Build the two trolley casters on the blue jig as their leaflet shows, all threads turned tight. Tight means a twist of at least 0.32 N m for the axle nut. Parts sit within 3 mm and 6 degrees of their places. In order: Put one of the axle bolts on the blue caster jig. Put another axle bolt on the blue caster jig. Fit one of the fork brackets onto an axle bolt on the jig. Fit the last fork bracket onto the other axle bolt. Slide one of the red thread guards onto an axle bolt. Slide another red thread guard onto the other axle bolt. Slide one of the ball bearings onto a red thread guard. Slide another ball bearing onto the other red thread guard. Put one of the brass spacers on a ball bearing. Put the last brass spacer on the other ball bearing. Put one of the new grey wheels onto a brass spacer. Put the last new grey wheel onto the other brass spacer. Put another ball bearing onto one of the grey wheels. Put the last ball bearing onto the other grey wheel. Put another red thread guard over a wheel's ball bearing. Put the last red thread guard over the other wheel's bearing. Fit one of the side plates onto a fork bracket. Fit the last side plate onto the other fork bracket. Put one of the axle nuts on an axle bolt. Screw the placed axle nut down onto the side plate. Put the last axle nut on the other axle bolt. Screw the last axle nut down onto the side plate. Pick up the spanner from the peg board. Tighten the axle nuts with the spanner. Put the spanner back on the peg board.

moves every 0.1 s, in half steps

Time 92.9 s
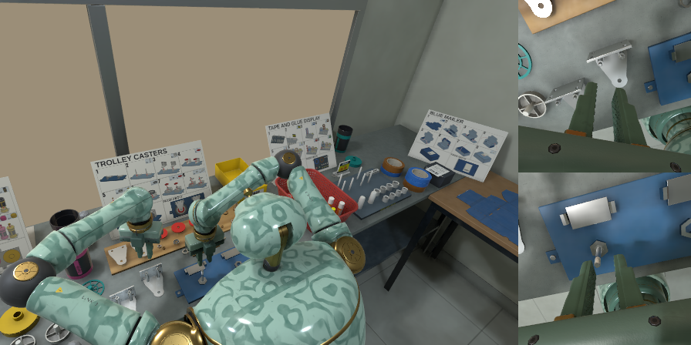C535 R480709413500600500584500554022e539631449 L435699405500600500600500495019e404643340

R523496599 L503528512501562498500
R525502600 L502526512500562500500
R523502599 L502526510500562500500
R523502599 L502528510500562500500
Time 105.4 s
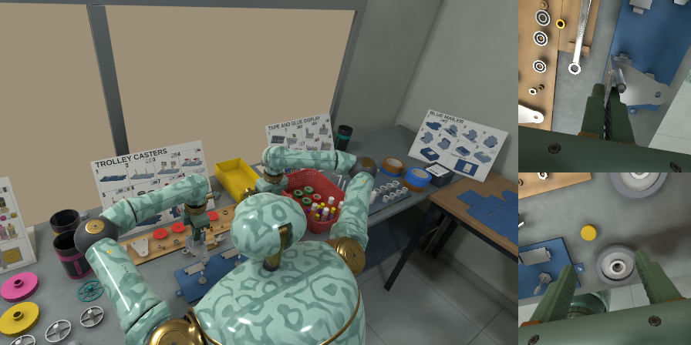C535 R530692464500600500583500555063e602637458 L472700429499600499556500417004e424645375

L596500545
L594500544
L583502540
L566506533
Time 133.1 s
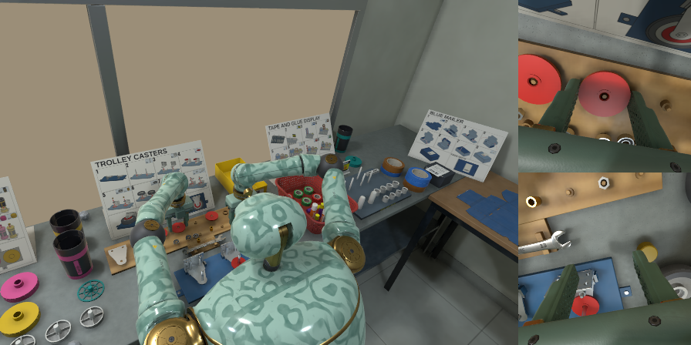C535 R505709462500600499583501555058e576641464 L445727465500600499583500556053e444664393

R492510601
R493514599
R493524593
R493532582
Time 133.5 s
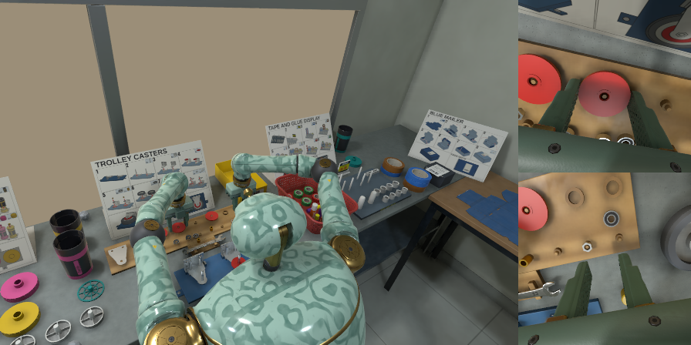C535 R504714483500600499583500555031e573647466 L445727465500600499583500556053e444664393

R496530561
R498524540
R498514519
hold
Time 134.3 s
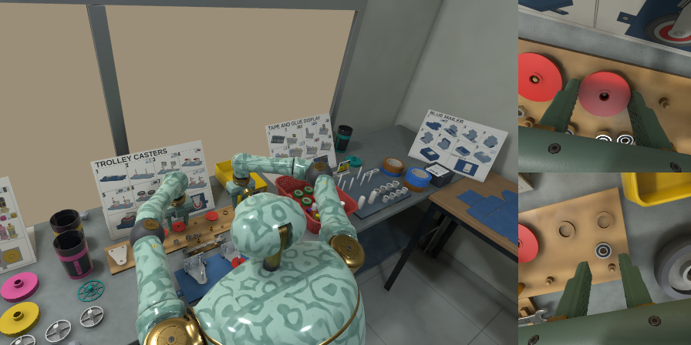C535 R503718490500600500583500555031e570652467 L445725464500600499583500556053e444663393

L501438498
L502422494
R500498500 L515422474e474438478
L532434446
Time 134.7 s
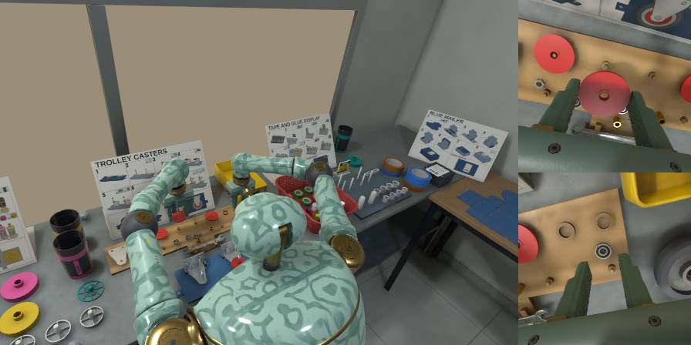C535 R503718491500600500583500555031e570652466 L448710461500600500583500556053e441653390

L545462421
L553486407
L554498404
L555500402
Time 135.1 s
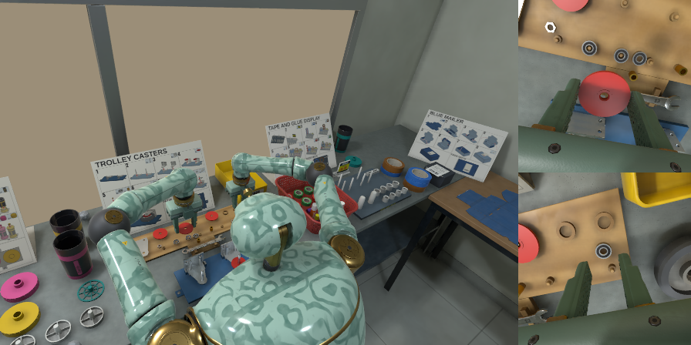C535 R503718491500600500583500555031e570652466 L459707442500600500583500556053e428642378

L557502402
L557502402
L557500402
L556500404
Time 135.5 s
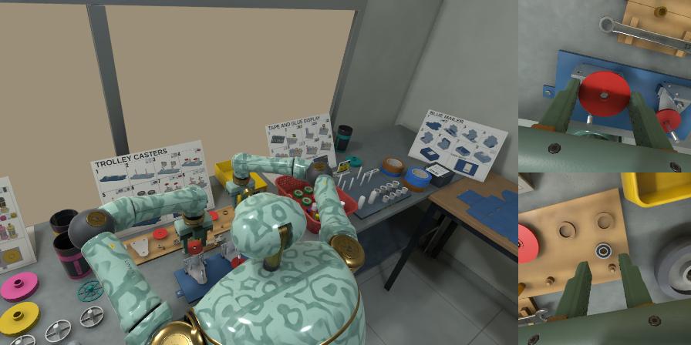C535 R503718490500600500583500555031e570652466 L470707421500600500583500556053e423635370

L551502415
L543508429498500499500
L529518453
L515526476
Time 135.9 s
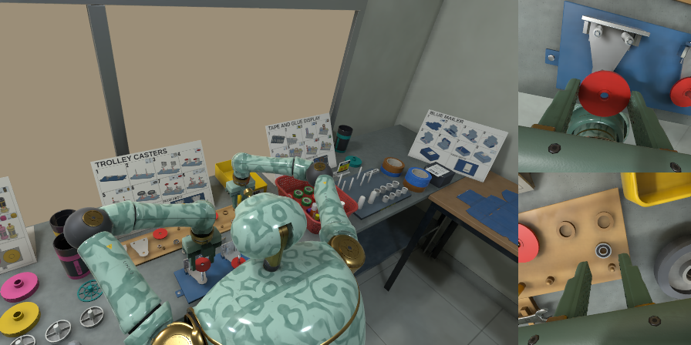C535 R503718490500600500583500555031e570652466 L478710408500600500583500556053e423632367

L507520490
L502508496
R501498498
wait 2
L499504497
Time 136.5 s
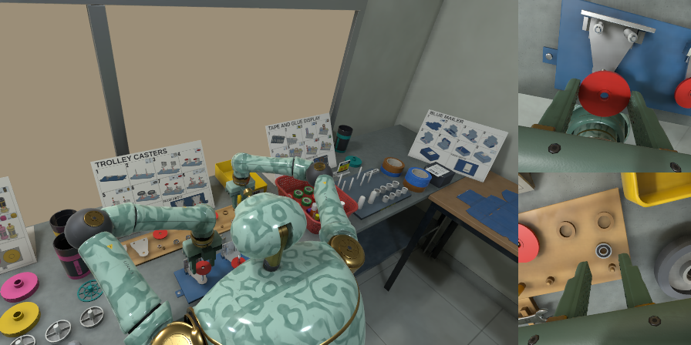C535 R503718490500600500583500555031e570652466 L478712408500600499583500556053e423633368

L497508497
L497510497
L501510498
L500510500
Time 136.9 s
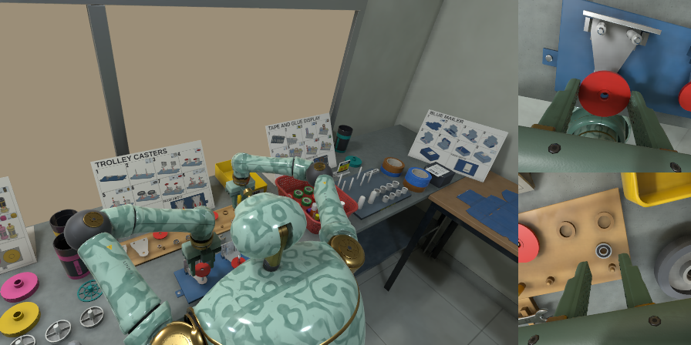C535 R503718490500600500583500555031e570652466 L478714407500600499583500556053e422634368

L500510500
L501510498
L501510498
L501510498
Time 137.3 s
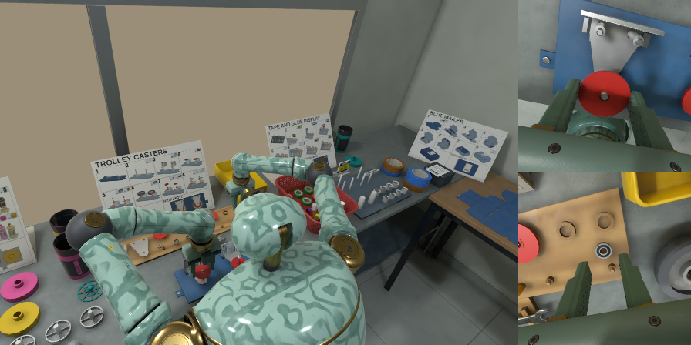C535 R503718490500600500583500555031e570652466 L478717407500600499583500556053e422636369

L500510500
L500508500
L499506502
L498504499
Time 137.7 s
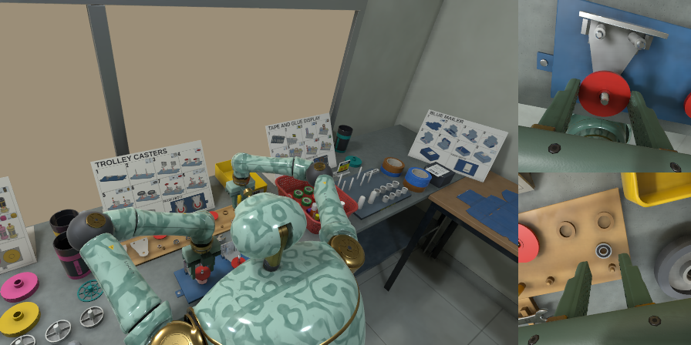C535 R503718490500600500583500555031e570652466 L478719408500600499583500556053e422637370

L500502496
L502502494
L506502496
L504502500
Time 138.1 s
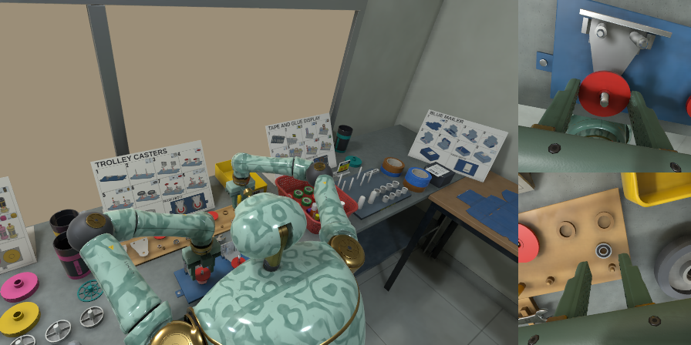C535 R503718490500600500583500555031e570652466 L478719407500600499583500556053e422637370

L503500503
L499502502
L498506499
L499508497
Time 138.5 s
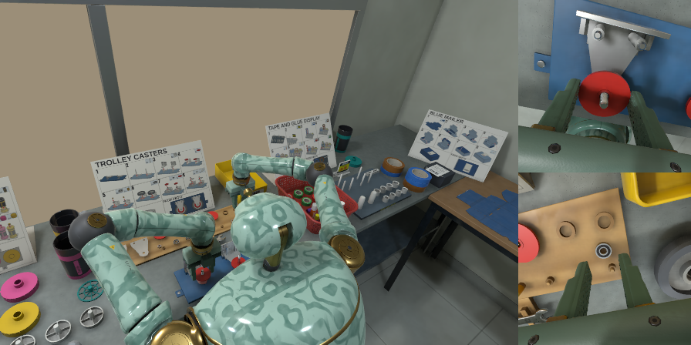C535 R503718490500600500583500555031e570652466 L478720408500600499583500556053e422638370

L501508498
L501510498
L501510498
L501510498
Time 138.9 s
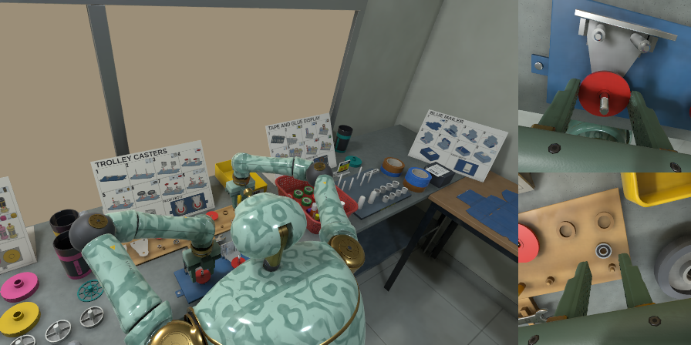C535 R503718490500600500583500555031e570652466 L478723407500600499583500556053e422639371

L501512498
L500512500
L500510500
L501508498
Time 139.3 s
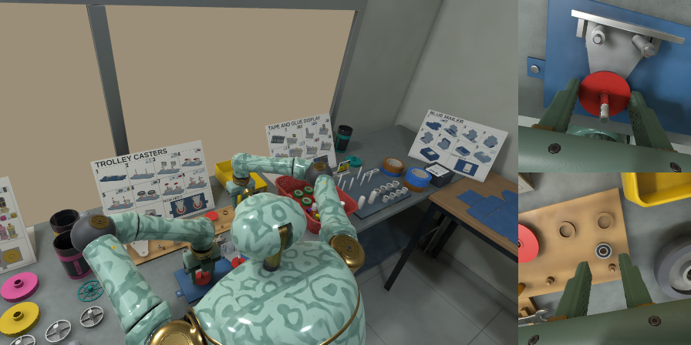C535 R503718490500600500583500555031e570652466 L478725407500600499583500556053e422641372

L501510498
L501510498
L501508498
hold
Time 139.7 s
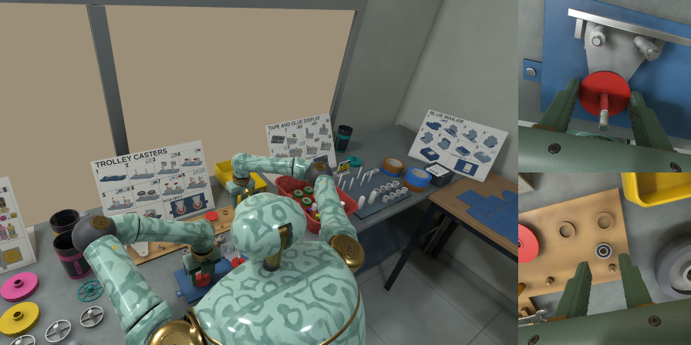C535 R503718490500600500583500555031e570652466 L478727407500600500583500556053e422642372

hold
L501498498
hold
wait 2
R501516498 L501500498500500500510
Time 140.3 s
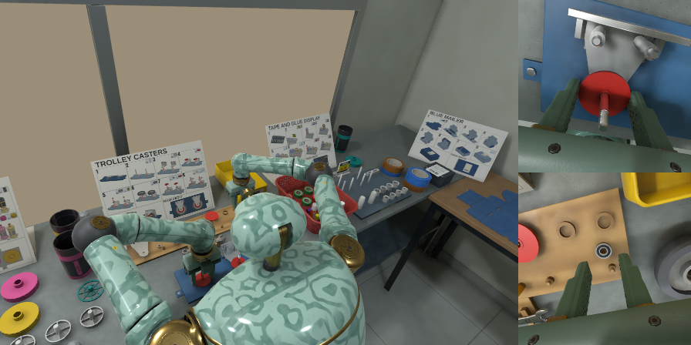C535 R503718490500600500583500555031e570652466 L478727407500600500583500556053e422642372

R500532496 L501496498500500500507
R500540496 L500480500
R500540496 L500458500
R501536498 L500430500
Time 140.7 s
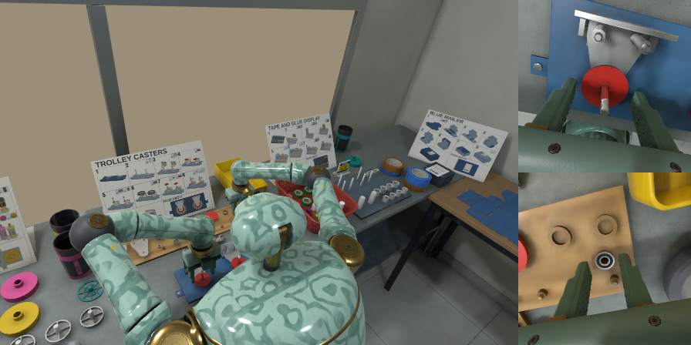C535 R503727490501600500583500555031e570656467 L478721407500600500583500556060e422639371

R501530498 L495414507
R501518498 L476428531
R500504500500500500469 L453458558
L439484576
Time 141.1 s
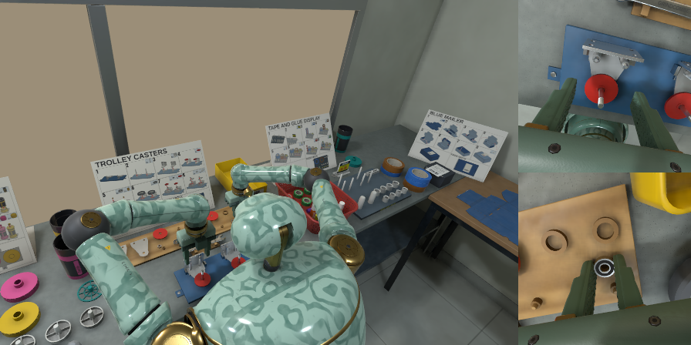C535 R503731490500600500583500555020e569658467 L471708416500600500583500556060e422633367

L436502584
L435508585
L433512585
L436518579
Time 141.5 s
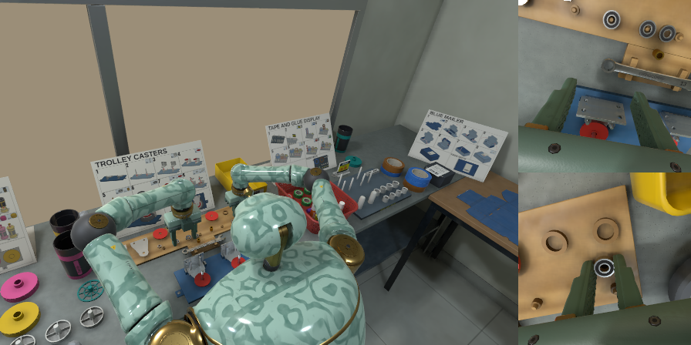C535 R503731490500600500583500555020e569658467 L457710435501600499583500556060e423640372

L443526573502500501471
L456526557
L471520538
L486512518
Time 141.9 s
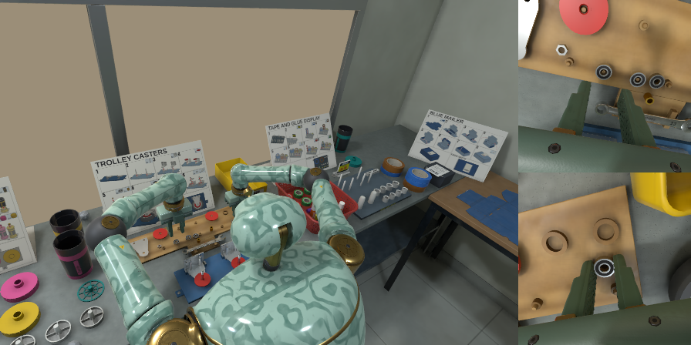C535 R503731490500600500583500555020e569658467 L448714446501600499583500556031e425648378

hold
L500500500
hold
hold
hold
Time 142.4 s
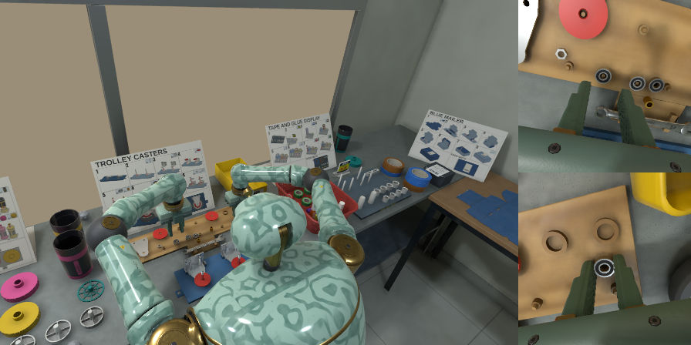C535 R503731490500600500583500555020e569658467 L448715446500600499583500556031e425648378

R501482498
R501462498
R501438498
R502422494
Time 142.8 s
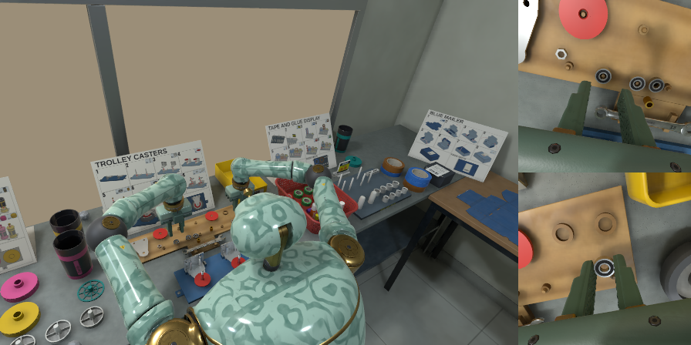C535 R503721490500600500583500555020e570655467 L448715446500600500583500556031e425648378

R503416473
R505422448
R508450421
R510482400
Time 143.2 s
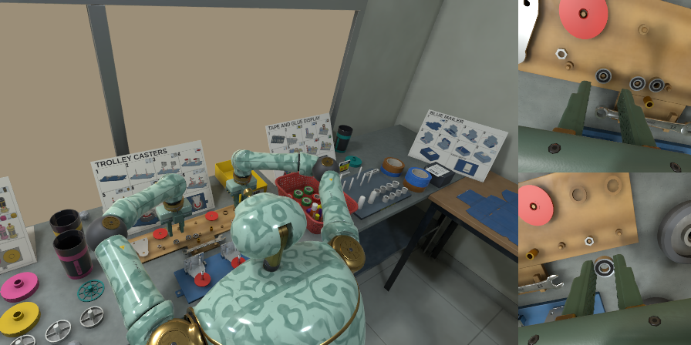C535 R504708477500600501583500555020e574645465 L448715446500600500583500556031e425648378

R510500391e517470492
R508502388
R509502387
R509502387
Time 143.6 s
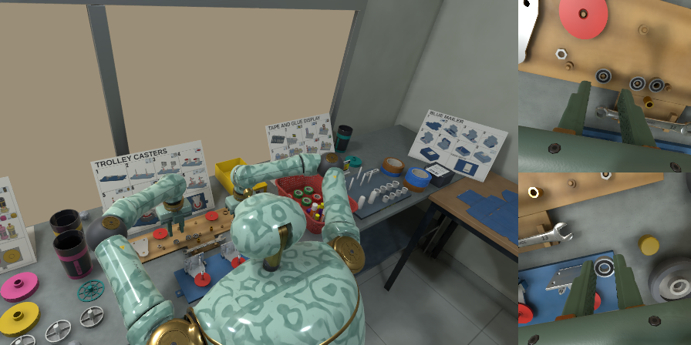C535 R506708453500600501583499555020e576639463 L448715446500600500583500556031e425648378

R508502388
R510502391
R510504400
R507508416
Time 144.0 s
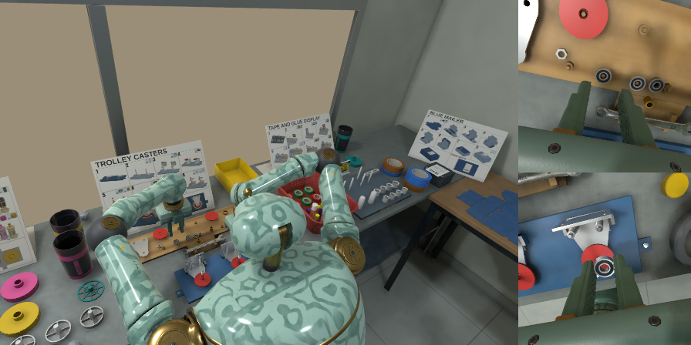C535 R508709431501600501583499555020e571633461 L448715446500600500583500556031e425648378

R504520445497500501500
R502528470
R501520487
hold
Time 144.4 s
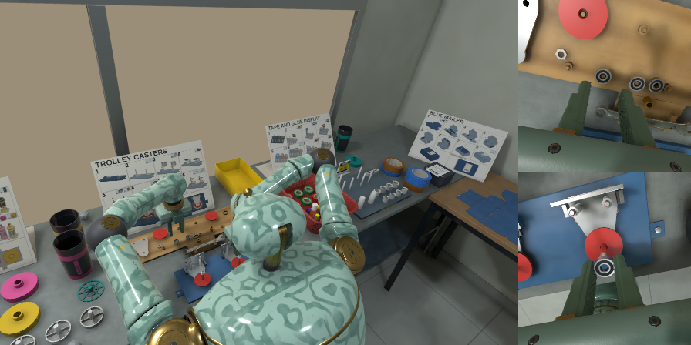C535 R508713426500600500583500555020e567634460 L448715446500600499583500556031e425648378

R501500498
hold
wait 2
R500500500
R501506498
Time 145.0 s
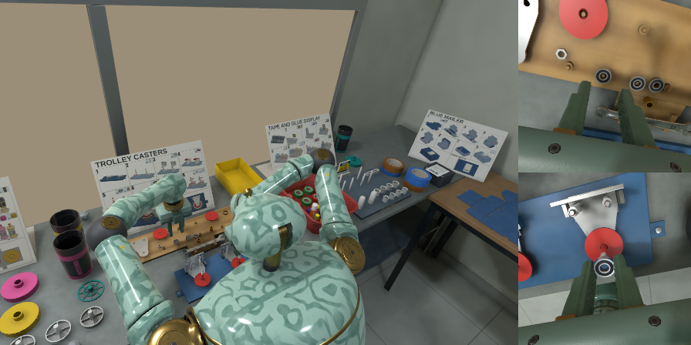C535 R508713426500600500583500555020e567634461 L448715446500600500583500556031e425648378

R501510498
R501510498
R501510498
R501510498
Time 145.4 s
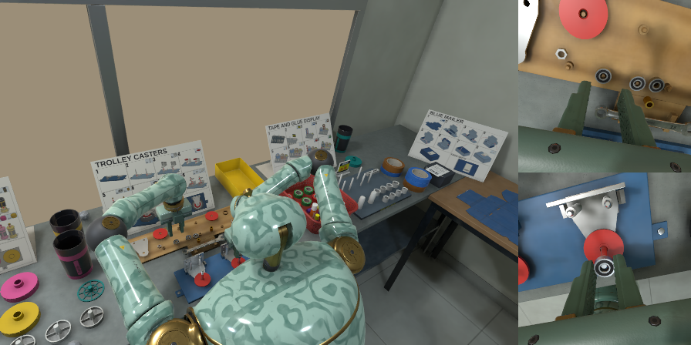C535 R508716426500600500583500555020e566635461 L448715446500600500583500556031e425648378

R498510499
R500510500
R501510498
R500510500
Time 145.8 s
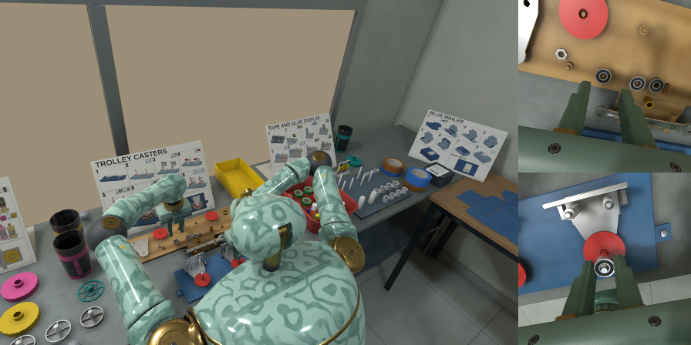C535 R508718425500600500583500555020e565637462 L448715446500600500583500556031e425648378

R499508502
R499506502
R499504497
R501502494
